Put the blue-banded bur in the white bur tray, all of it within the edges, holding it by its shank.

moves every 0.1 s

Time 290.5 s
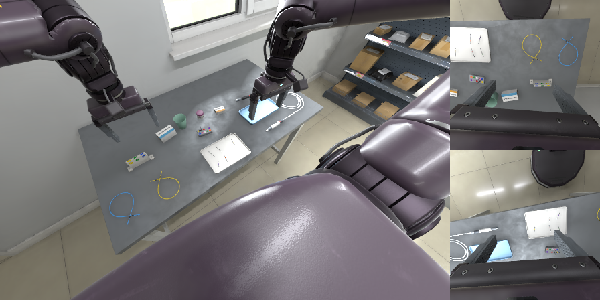C557 R536596344500600500414500449110e593507298 L433594320500600500414500449110e406513251

R500499498 L500499498500500500460
L501502501501502500460
L503505505504504500460e501500501
L505510509506507500500e499502501
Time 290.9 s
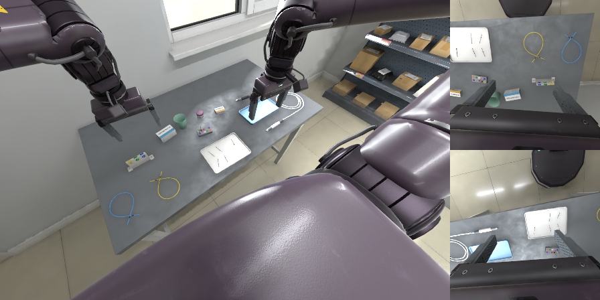C557 R536596344500600500414500449110e593507298 L434595322500600502412501452110e407513251

L507514513508510500500e497506502
L509519516510512500460
L510522519511513500460
L511524520512514499460
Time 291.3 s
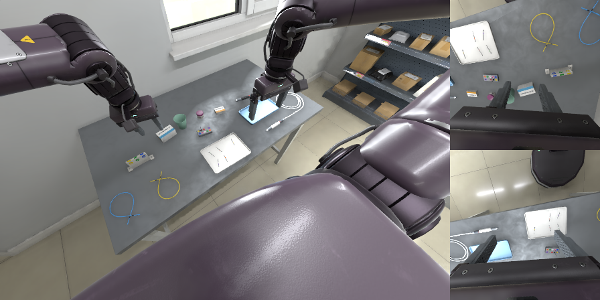C557 R536596344500600500414500449110e593507298 L438605331502598518405507471045e405517252

L512525520512514499463
L512526521512514500500
L512527521512514500500e500517509
L513529522512514500500e501519510
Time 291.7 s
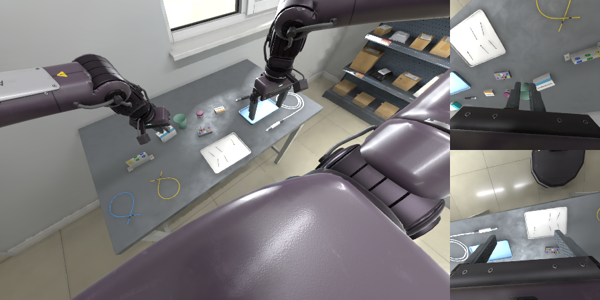C557 R536596344500600500414500449110e593507298 L444617340508594533401511494015e403524255

L513530522512514500500e501521510
L513531521512514499500
L513531521512514499500
L513531522512514500500
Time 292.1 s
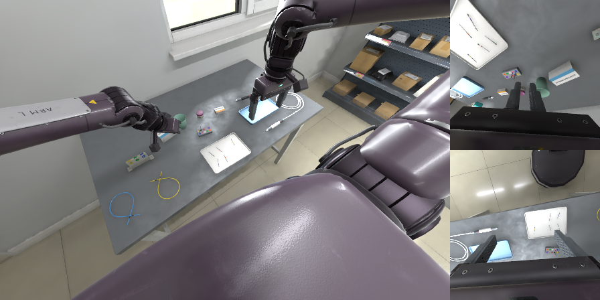C557 R536596344500600500414500449110e593507298 L450631351517587546402510517015e404534259

L513531522512514500500
L514531521512514500500e510529512
L514531521512514500500e511532511
Re497498502 L513528520511513500500e511536509
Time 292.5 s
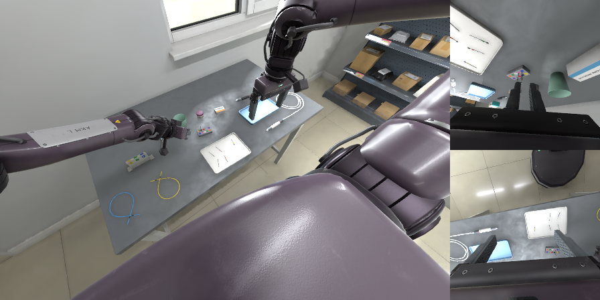C557 R536596344500600500414500449110e593507298 L456645361528578556408506539015e407547264

L511524517510511500500e508538504
L509519513508510500500e509534504
L507515510506507499500e511524504
L506510508505505499500
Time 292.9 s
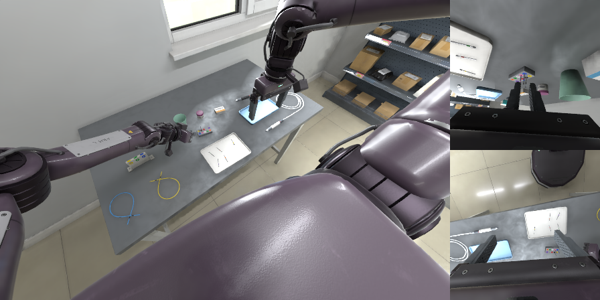C557 R536596343500600500414500449110e593507298 L460653366536572559413502550015e411560266

L505506505503503500500
L502502502502501500500
L500501499501501500500
hold
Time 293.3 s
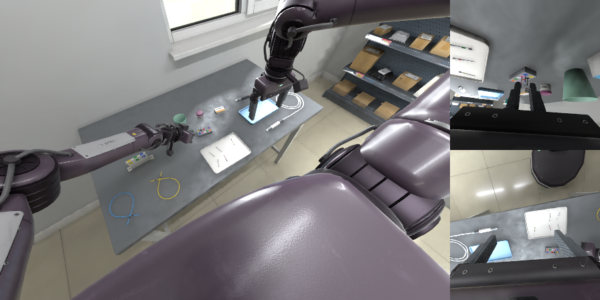C557 R536596343500600500414500449110e593507298 L461655368538570560415500553015e413563266

hold
hold
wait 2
L500498498
hold
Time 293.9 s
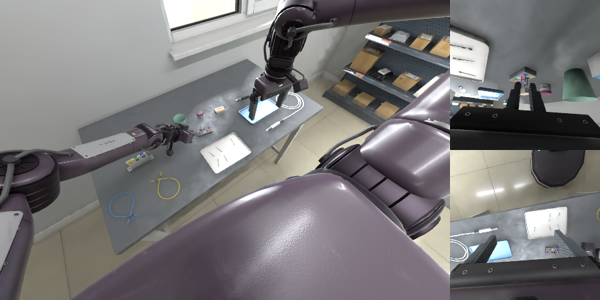C557 R536596343500600500414500449110e593507298 L461655368538570560415500553015e413563266

L499498498
hold
hold
L503504502
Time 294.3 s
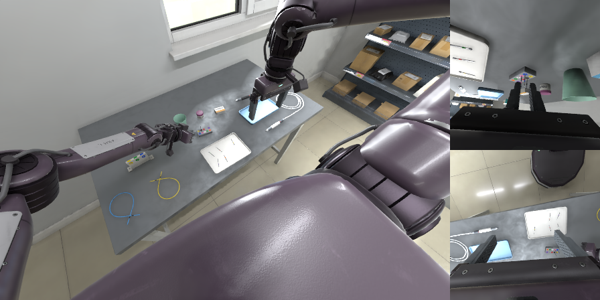C557 R536596344500600500414500449110e593507298 L461655368538570560415500553015e413563266

L506509506499500500500
L507511509
L506511510
L505511508
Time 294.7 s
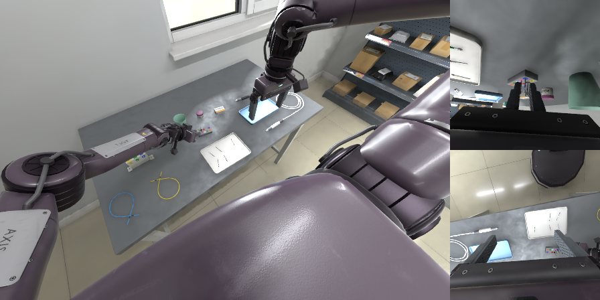C557 R536596344500600500414500449110e593507298 L464660372538571559415501553015e420568269

L504509506e517517501
L503505503
L502503501
L500501501
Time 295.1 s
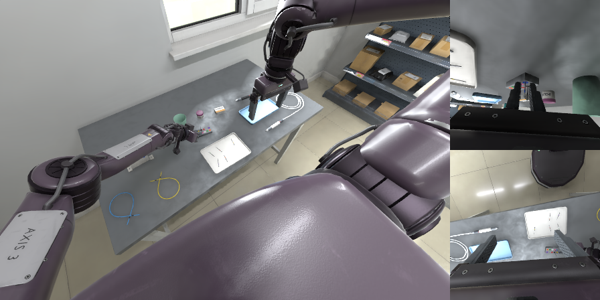C557 R536595343500600500414500449110e593506298 L465663375538571559415501553015e424573269

L501500500
hold
L500499498
L499499498501500500484
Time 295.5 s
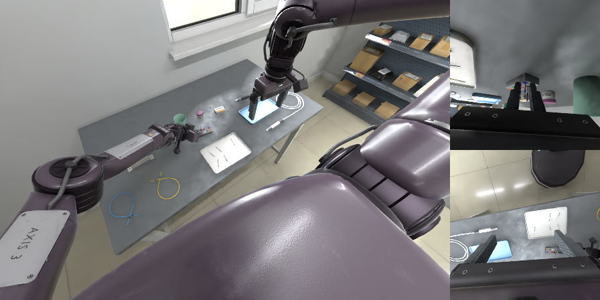C557 R536596343500600500414500449110e593507298 L465663375538571560415500553015e425573269

hold
hold
hold
hold
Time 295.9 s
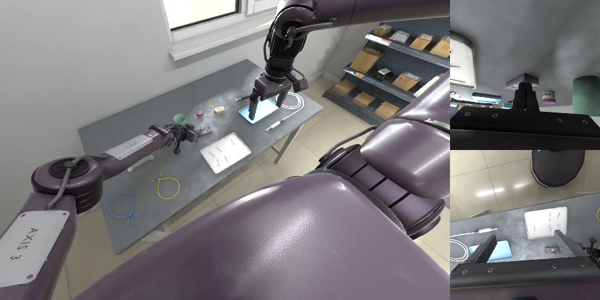C557 R536596343500600500414500449110e593507298 L465663375538571560415500553001e425574269

hold
L500498498
L500496498
L500492498
L500488498
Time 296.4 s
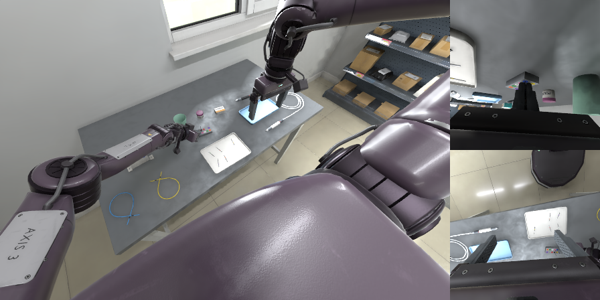C557 R536596343500600500414500449110e593507298 L465662375538571560415500553001e424572269

L500486498
L499483498
L499481498
L500482499
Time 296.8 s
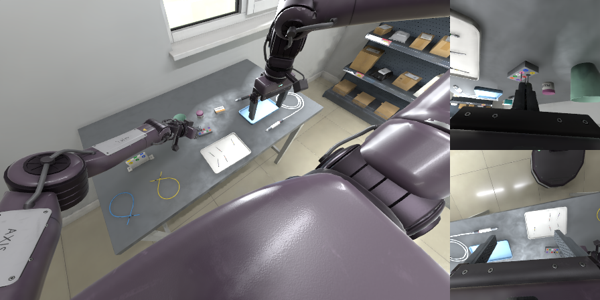C557 R536596343500600500414500449110e593507298 L465656375537571560415500553001e420568269

L500487499
L500493498
hold
hold
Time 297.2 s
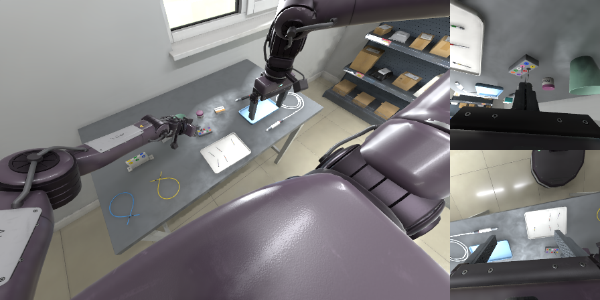C557 R536596343500600500414500449110e593507298 L466652375538571560415500553001e419565269

L499499497502505505500
L498498495505510511500
L499496493509516517500
L501496491511522522500e500489501
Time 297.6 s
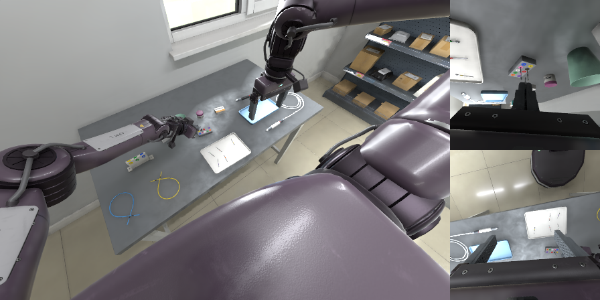C557 R536596343500600500414500449110e593507298 L465651374535572560425483564001e419562269

L505496490513526525500e501491502
L508497489514529528500e501493501
L512498488513530529500e503496502
L514497489513530529500e504496502
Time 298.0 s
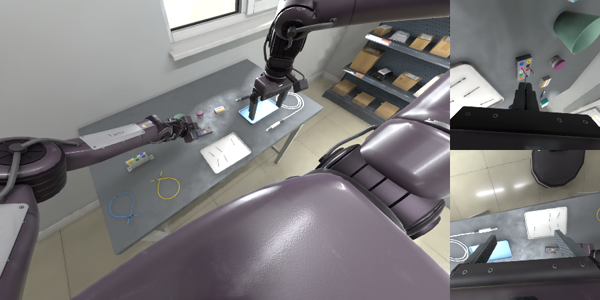C557 R536596343500600500414500449110e593507298 L468650370532573560465450579001e418558270

L518498489513531529500e506500503
L520500488512531529500e509500504
L522501488511531529500e513501506
L523502489511531529500e513504505
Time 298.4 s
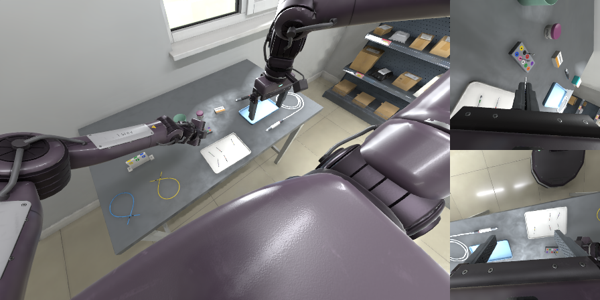C557 R536596344500600500414500449110e593507298 L477651365527575560536434566001e421557271

L525503490511532529500e513508504
L524504490510532529500e516506505
L524505490510532529500e517508505
L524507491510532529500e518511504
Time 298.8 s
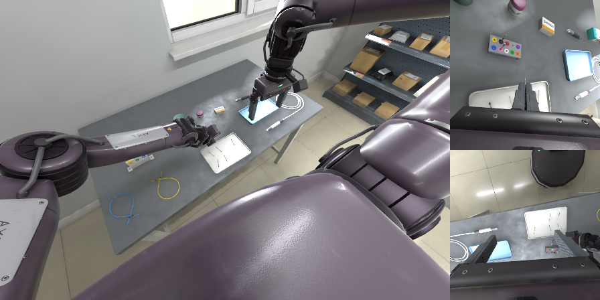C557 R535596343500600500414500449110e592506298 L488653361522576560585455526001e427559273

L524509491508532529500e519513503
L524511491508531528500e521515503
L523515491506526523500e521518501
L520517492504518516500e521520500
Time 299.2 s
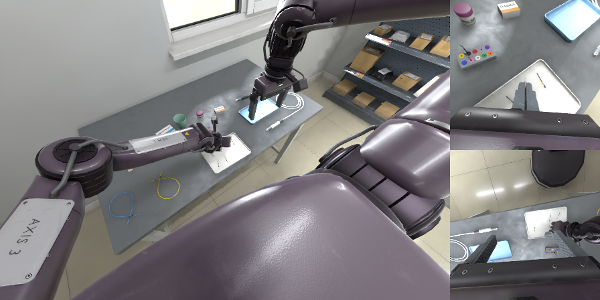C557 R535596343500600500414500449110e592506298 L499658358518578560598493480001e435565274

L515517494502509508500e515521497
L509515495501503502500e509521496
L505511497e506517496
L502508498e505514497
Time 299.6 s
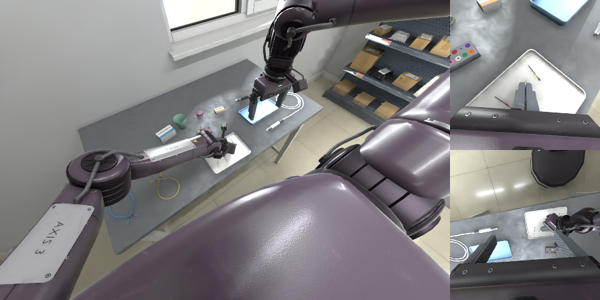C557 R535596343500600500414500449110e592506298 L504666356518578560596500471001e439574273

L501504498e502510497
L500502498e502507498
Le502504499
hold
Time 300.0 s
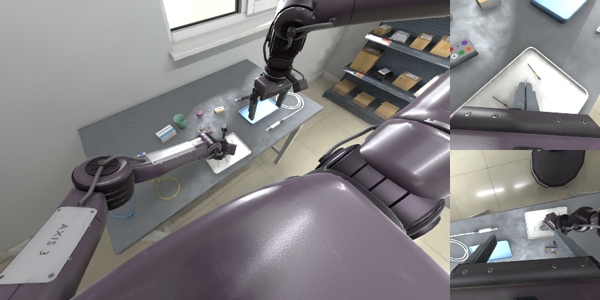C557 R535596344500600500414500449110e592506298 L504667356518578560596500471001e439576272

hold
hold
L499499498500500500514
hold
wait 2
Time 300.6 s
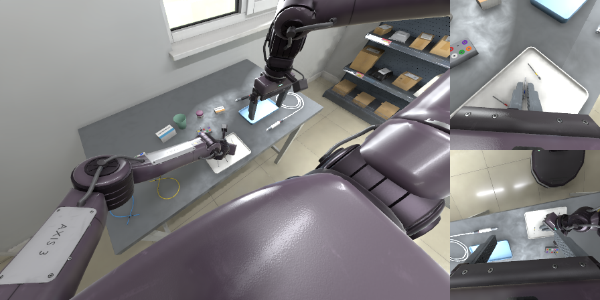C557 R535596344500600500414500449110e592506298 L504667356518578560596500472008e439576272

L500499499
hold
L500496497
L499489496e493502498
L498479494500500500529e487499498
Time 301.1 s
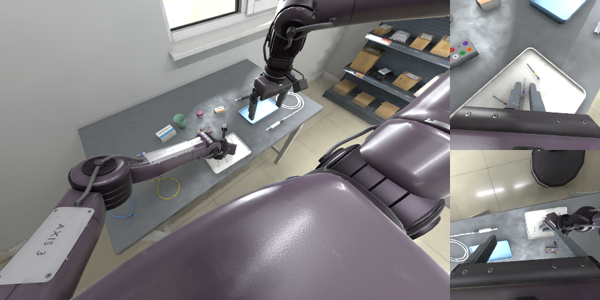C557 R535596343500600500414500449110e592506298 L504665356518578560596500471015e437576271

L497469491e484490500
L497461490
L497459490
L497464491
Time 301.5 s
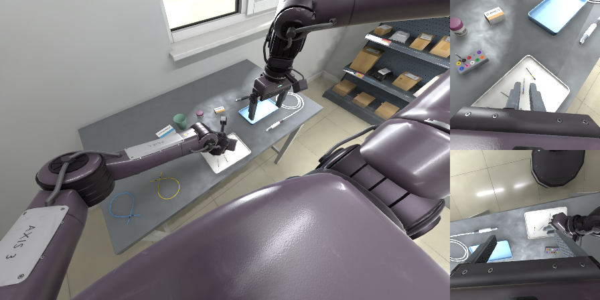C557 R535596344500600500414500449110e592507298 L503650352518578560596500471023e429570271

L498473493
L499484495
hold
hold
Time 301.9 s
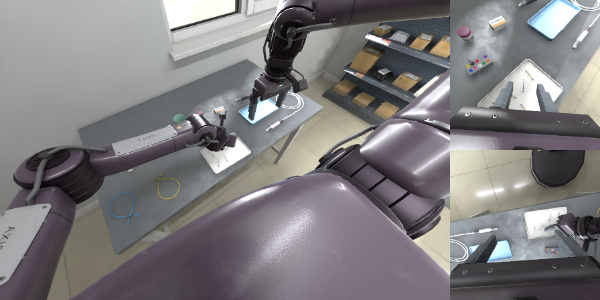C557 R535596344500600500414500449110e592507298 L502642350518578560596500471044e426567272

hold
hold
hold
hold
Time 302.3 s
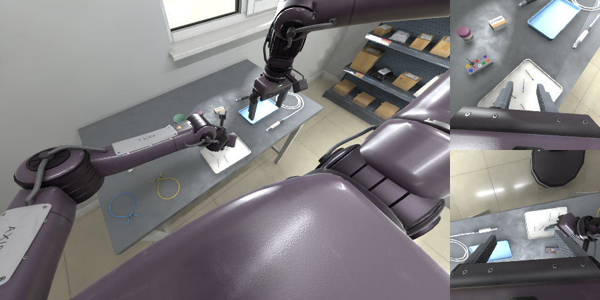C557 R535596344500600500414500449110e592507298 L502642350518578560596500471044e426567271

hold
hold
hold
hold
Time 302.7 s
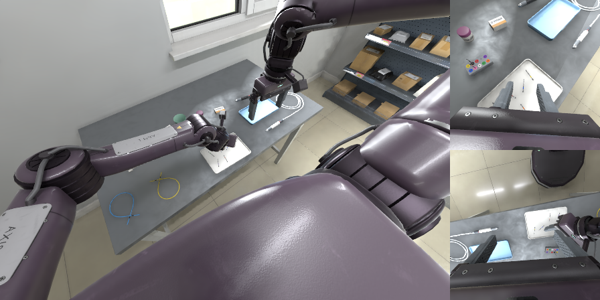C557 R535596344500600500414500449110e592507298 L502642350518578560596500471044e426567271

done
